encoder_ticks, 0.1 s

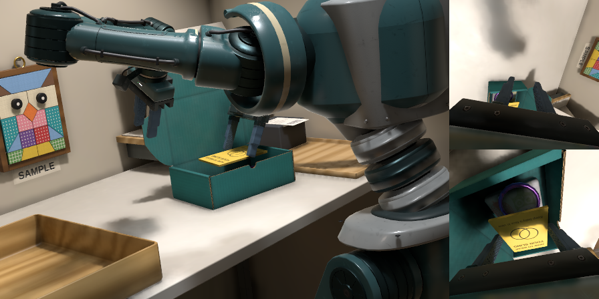R joints 68 17 -69 76 82 -78 -40, 518 19 878, -2 42 -91, -100 -6 -1, 94. L joints 124 64 -120 126 77 -73 -17, 447 272 993, 43 7 -90, 89 15 44, 40. Torso joints 365. Base. Camera -955 792 1273, 87 -43 -23, -47 -88 -12
2821,2237,1261,2916,2977,1156,1592,94,3454,2774,683,3486,2923,1215,1852,40,365,0,0,2048

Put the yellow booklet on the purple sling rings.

2790,2240,1250,2914,2958,1184,1580,86,3454,2774,683,3486,2923,1215,1852,40,365,0,0,2048
